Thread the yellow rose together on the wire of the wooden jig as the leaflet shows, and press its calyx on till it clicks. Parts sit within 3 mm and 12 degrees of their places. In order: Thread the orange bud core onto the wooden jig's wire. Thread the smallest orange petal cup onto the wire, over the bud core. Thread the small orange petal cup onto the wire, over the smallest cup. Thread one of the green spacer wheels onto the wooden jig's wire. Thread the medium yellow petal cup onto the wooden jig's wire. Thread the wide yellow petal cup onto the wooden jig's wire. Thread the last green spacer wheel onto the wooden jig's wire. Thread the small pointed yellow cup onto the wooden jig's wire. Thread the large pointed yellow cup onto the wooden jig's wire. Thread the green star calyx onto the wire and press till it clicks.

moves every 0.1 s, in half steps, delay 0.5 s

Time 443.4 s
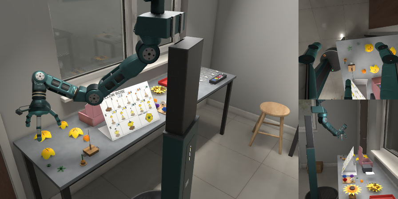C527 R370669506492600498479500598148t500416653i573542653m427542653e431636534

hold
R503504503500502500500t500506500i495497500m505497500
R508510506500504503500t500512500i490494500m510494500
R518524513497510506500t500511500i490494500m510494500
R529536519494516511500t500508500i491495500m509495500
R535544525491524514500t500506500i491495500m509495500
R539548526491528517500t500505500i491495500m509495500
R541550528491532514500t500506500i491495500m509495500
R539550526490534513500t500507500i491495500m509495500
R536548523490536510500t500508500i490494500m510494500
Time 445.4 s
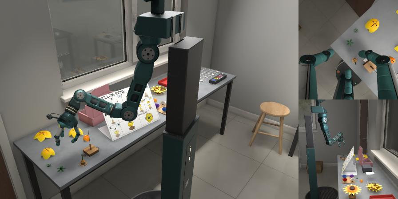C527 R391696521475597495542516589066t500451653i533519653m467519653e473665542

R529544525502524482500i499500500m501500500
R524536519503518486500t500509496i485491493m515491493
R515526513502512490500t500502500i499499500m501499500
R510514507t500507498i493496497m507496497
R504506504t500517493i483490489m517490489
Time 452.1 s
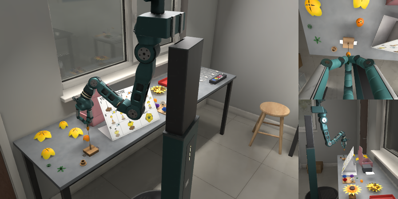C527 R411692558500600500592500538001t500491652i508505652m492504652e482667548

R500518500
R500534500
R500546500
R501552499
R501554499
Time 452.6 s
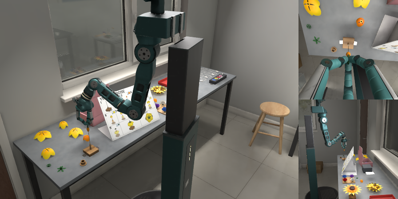C527 R411693558500600500592500538001t500491652i508505652m492504652e483667548

R500554500
R500552500
R500542500
R500532500
R500524500t500508496i490494494m510493494
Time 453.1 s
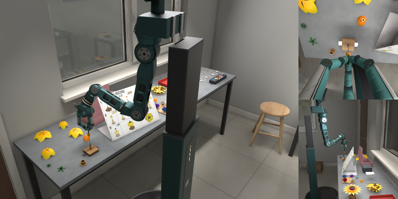C527 R411703558500600500592500538001t500491652i508504652m492505652e486668547

R500516500t500506497i493496496m507495496
R500508500t500502499i497498499m503498499
Rt500499500i501500500m499500500
Rt500499500i501501500
R500500500t500498499i501501499m499501499
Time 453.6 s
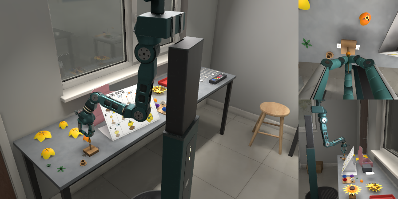C527 R411714558500600500592500538001t500491652i508504652m492505652e489668546

Rt500498499i502501499m498501499
Rt500494500i505503500m495503500
Rt500493501i507504501m494504501
Rt500494501
Rm497502500
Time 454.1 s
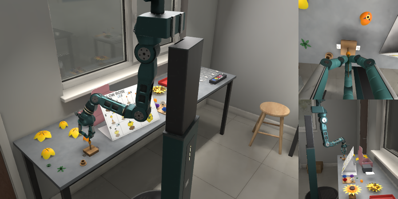C527 R411716558500600500592500538005t500490652i509505653m491505653e490668546

hold
hold
hold
R500490500t500497500i502501500m498501500
R500476500t500492500i507504500m493504500
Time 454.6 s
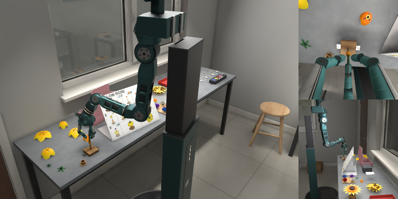C527 R411716558500600500592500538020t500482652i516509653m484509653e490668546

R500450500t500490500i508505500m492505500
R500430500t500493500
R499410504503504503500
R500400508506508509500
R501402518510514516500
R501416530514518523500
R501434541515520527500
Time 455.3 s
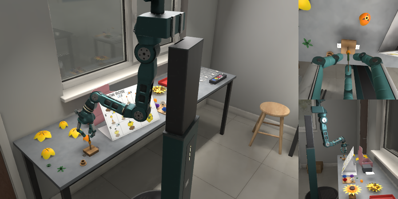C527 R411711558500600500592500538035t500474652i522513653m478513652e489668546

R501450547514520529500
R501460550512520530500
R499466551512520530500
R499470554512520530500
R498472555511520531500
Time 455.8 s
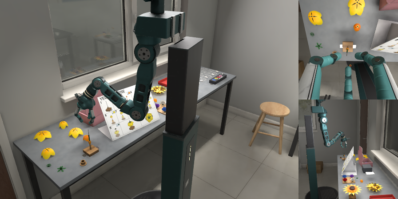C527 R411688562489599507595508530042t500471652i525514653m475514652e487668547

R496470554511518534500
R495468555509518536500
R495466561508518534500
R493462568507516533500
R492460569505512526500
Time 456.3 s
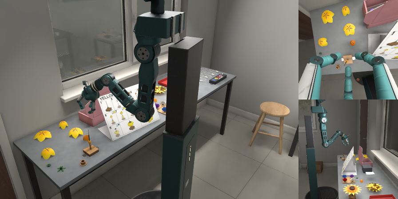C527 R410677575466592521594531515042t500471652i525514653m475514652e495669545

R490462565504510518500
R494472548503506511500
R495484530
R497492514
hold
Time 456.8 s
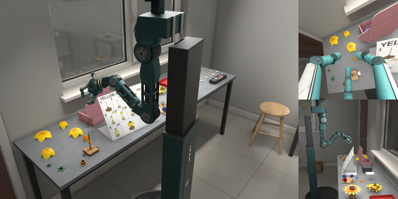C527 R408668590446577534582557504042t500471652i525514653m475514652e501669541

hold
R500500500
hold
hold
B496500500
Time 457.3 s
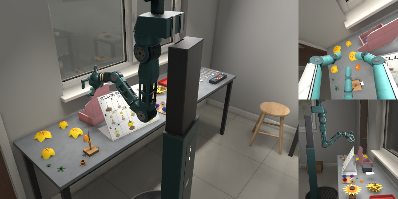C527 R406661601440571538577564502042t500471652i525514653m475514652e496669544

B486500500
B470500500
B456500500
B444500500
B439500500
B438500500
B443500500
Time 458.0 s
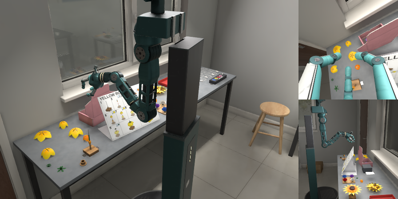C527 R407662601441571538577564502042t500471652i525514653m475514652e498669544

B452500500
B466500500
B482500500
B495500497
B501500489
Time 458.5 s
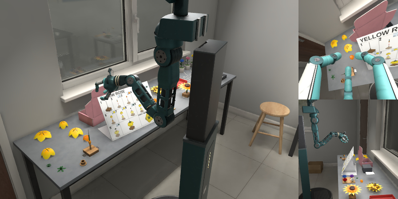C527 R433661587440570538577564502042t500471652i525514653m475514652e522669531

B501500477
B500500465
R507498499 B500500454
R508496500 B500500444
B500500435
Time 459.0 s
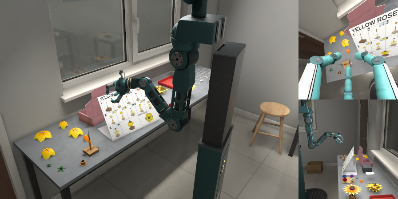C527 R446661579440570538577564502042t500471652i525514653m475514652e535669523

B499500429
B500500423
R502500501 B500500419
B500500417
B500500416
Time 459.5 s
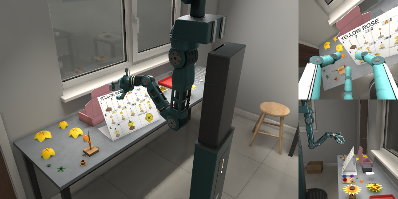C527 R455661594446571546576564492042t500471652i525514653m475514652e537669526

B500500417
B500500419
B500500423
B500500429
B500500438
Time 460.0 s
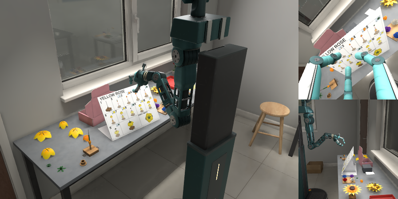C527 R481661618460571558571564471042t500471652i525514653m475514652e541669530

B500500447
R498500500 B500500457
R496500500 B500500467
B500500479
B500500491
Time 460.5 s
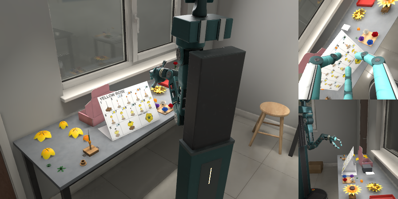C527 R513661634478571567561564453042t500471652i525514653m475514652e546669533

R498500498 B505500503
B515500514
B527501526
B538501537
R494506510 B549502546
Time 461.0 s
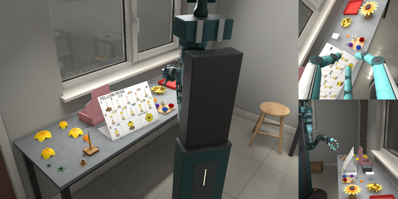C527 R531661638488571570553564444042t500471652i525514653m475514652e549669534

B557503553
R496502504 B563503560
B567504562
B570504565
B570504565
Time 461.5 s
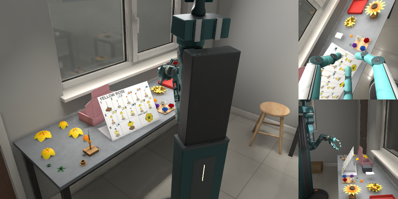C527 R521661645484570569556564448042t500471652i525514653m475514652e546669542

B568504562
R498500499 B564504559
B558503554
B550503545
B539502536
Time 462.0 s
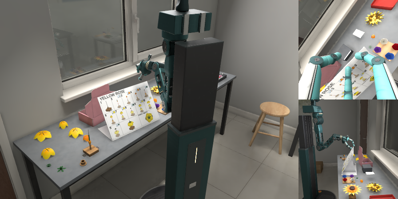C527 R483661666470571564566564461042t500471652i525515653m475514652e529669570

B528501526
R506496496 B517501514
R508496498
hold
hold
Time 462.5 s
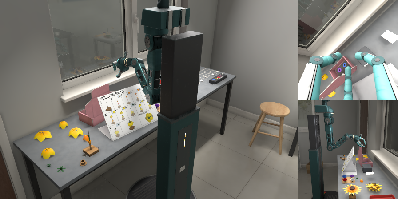C527 R442662679458571556573564475042t500471652i525514653m475514652e507669594

hold
hold
hold
hold
hold
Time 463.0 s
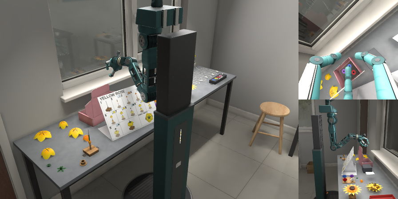C527 R432661681455571554574564478042t500471652i525515653m475514652e501669599

hold
R509504505 B500500500
R518510512499502502500
R538522523497508505500
R554532531495512509500
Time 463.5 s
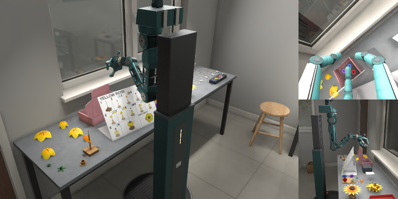C527 R432661680455571554574564479042t500471652i525515653m475514652e501669599

R571542541493516510500
R579548547492520511500
R581552548490522510500
R579552547490524510500
R577550546487526507500
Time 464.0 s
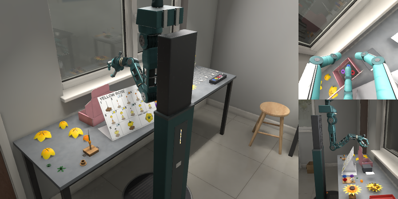C527 R436663682455570555572565477042t500471652i525514653m475514652e502669598

R575552545485528506500
R572550544483528502500
R571550541481528501500
R569548540479526497500
R566548538477526497500
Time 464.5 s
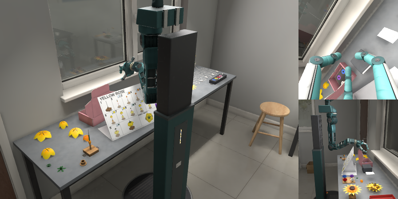C527 R455675694457570556560569460042t500471652i525514653m475514652e503668593

R564548537475526496500
R562550536476526494500
R562550533474524493500
R560550532473522492500
R560552532471522491500
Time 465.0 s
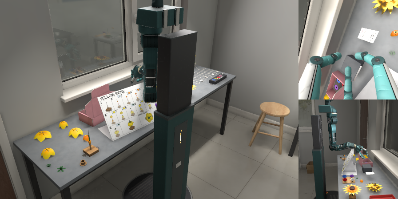C527 R474688705468578554546562437042t500471652i525515653m475514652e502669598

R560554532471522491500
R559556530471520491500
R559558530469520490500
R559564530469518490500
R557568529471516491500
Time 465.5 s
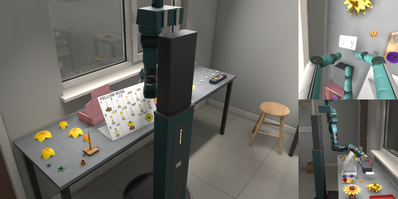C527 R490702713482590540533544416042t500471652i525514653m475514652e503668611

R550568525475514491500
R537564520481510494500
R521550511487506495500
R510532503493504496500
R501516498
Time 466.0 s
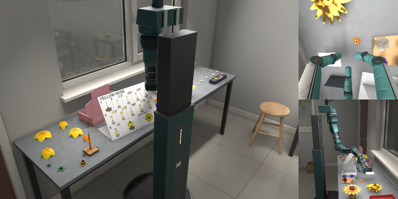C527 R506717721494599516519517403042t500471652i525514653m475514652e506662629

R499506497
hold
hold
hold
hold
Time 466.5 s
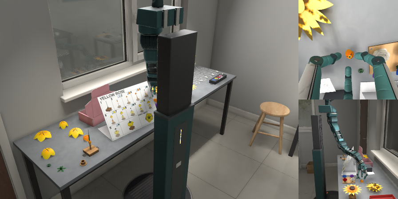C527 R515731725500600500511500401042t500471652i525514653m475514652e508654644

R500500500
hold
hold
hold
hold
